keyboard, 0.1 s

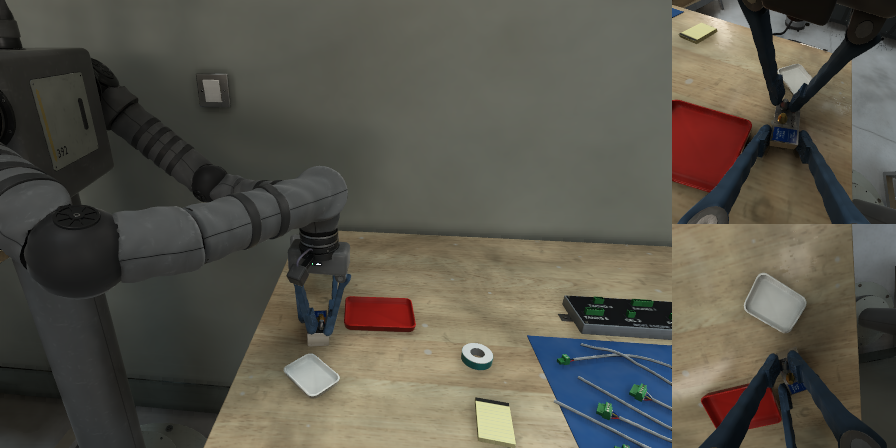R -27 481 624, 0 100 -1, -99 0 16, 13. L -37 503 686, 5 71 -70, -100 0 -8, 39. Camera 528, 0 41 91, 100 0 0

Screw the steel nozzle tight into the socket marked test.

R> a1 w1 e11 z10 L> x13
